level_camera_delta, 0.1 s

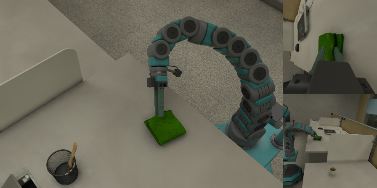R 75 956 605, 2 60 -80, -29 77 57, 28. Camera 1851, 1 81 59, 100 -1 0

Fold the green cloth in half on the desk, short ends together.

R496494513505500504522
